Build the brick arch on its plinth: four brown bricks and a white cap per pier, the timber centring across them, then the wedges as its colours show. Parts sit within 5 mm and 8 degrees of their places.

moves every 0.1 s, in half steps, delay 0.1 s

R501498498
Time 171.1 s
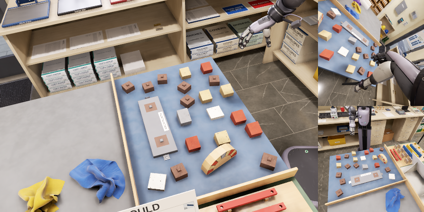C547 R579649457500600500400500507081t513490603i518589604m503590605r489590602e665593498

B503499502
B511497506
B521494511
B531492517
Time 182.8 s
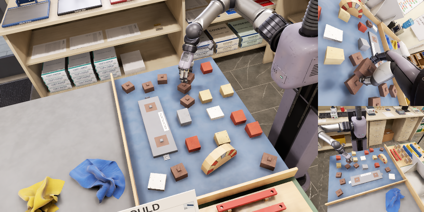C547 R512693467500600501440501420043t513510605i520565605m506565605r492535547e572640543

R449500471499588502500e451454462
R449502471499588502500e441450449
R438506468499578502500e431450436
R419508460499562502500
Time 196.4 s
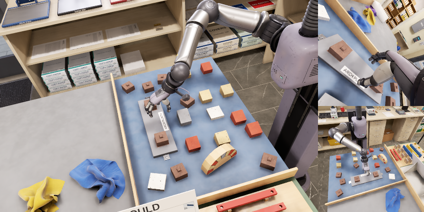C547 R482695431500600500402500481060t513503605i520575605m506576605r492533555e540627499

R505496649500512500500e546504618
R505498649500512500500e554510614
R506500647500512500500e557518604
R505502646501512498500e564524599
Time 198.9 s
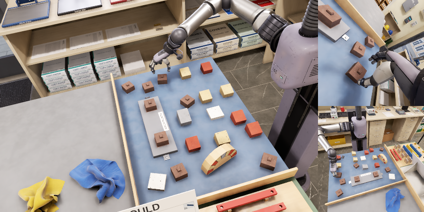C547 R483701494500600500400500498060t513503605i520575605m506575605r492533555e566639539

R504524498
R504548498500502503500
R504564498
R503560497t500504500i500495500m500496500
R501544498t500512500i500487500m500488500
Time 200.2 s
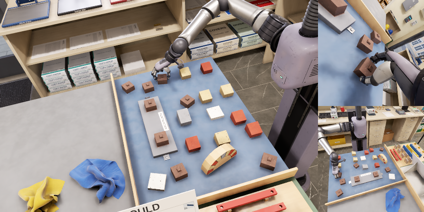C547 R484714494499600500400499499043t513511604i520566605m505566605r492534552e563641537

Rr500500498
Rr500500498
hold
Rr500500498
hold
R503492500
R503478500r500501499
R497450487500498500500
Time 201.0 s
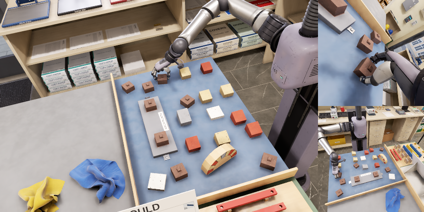C547 R484713494499600500400499499043t513511604i520566605m505566605r492534549e563641538

R492422468500496500500
R485410439500490500500t501523496m500490498r499501499
R477416411500486500500
R469432389500482500500e446458443
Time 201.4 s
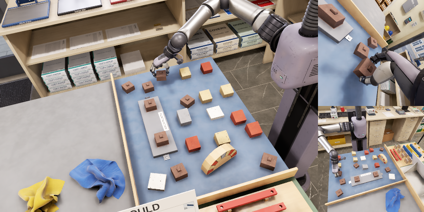C547 R482702488499600500400499496043t513510605i520566605m505566605r491535548e561636535

R465450376500480500500
R464466367500480500500
R464478364500480500500
R466488371500482500500
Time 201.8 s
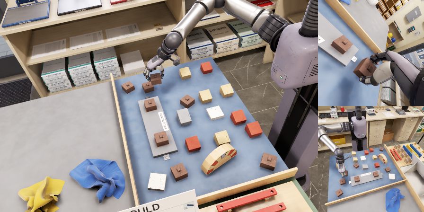C547 R476693468500600500401500484043t512511604i520566605m505566605r491536547e549629521

R470498385500484500500
R477508411499488502500e462508433
R485516439499492502500
R492516465
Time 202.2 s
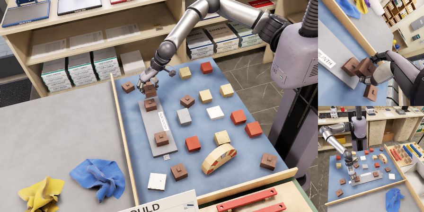C547 R470694448500600500403500475043t512511604i520566605m505566605r491536547e542629508

R497512482
R501506493
R503502497
hold
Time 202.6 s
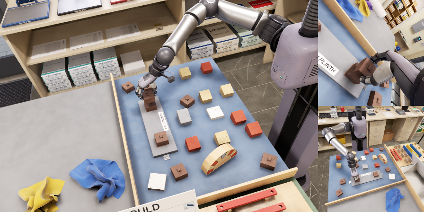C547 R469696446500600500403500475043t512511604i520566605m505566605r491536547e541630506

hold
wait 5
R503512500
R504526498
R504532498
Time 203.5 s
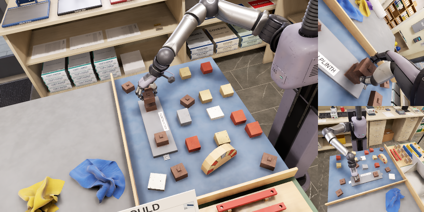C547 R470698446500600500403500475043t512511604i520566605m505566605r491536547e541631506

R501528498
R501518498
R501510498
hold
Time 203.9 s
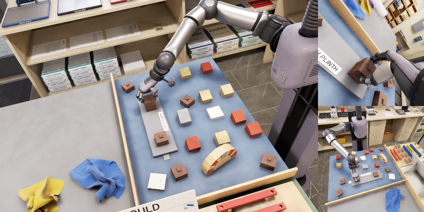C547 R470702446500600500403500475043t512510604i520566605m505566605r491536547e540632505

R503500500
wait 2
Rt501512499i499494500m500494499
R501498498t499500500i500499500m500499500
Rt500499500i500501500m500501500
R501492498t500498500i500503500m500503500
R503474500t500497500i500504500m500504500
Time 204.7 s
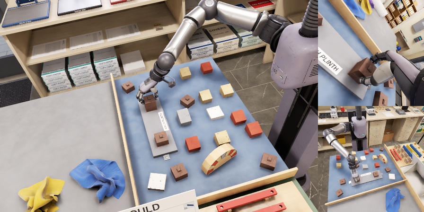C547 R470702446500600500403500475047t512508605i520567605m505568605r491536547e540632505

R506452499t500493500i500508500m500508500r500499502
R526438500t500495500r500499504
R552440503501496498500r500499505e525474539
R588460510501482498500r501499505e538484567
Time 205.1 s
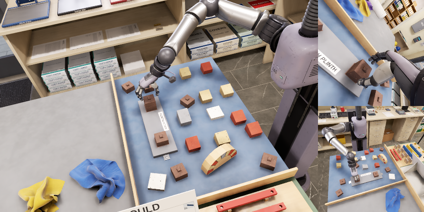C547 R473694447500600500403500474060t512503605i520575605m505575605r491534551e543628508

R617484515500466500500i499500500m500499500r501499505
R638504517500454500500t500501500m500500499
R644518517500450500500m500500499
R636526513501450498500m500501500
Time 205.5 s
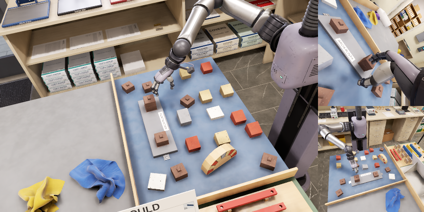C547 R494693450499600500412499453060t512503605i519575605m505575605r492533556e552628523

R622532512501454498500i501500500
R593534509500466497500
R566534505498478499500
R536528501500488500500
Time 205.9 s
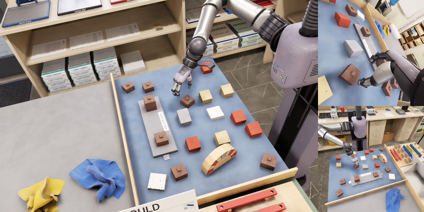C547 R511699452500600500424500435060t512503605i520575605m505576605r492533556e559633532

R517520498
Re500512503
hold
hold
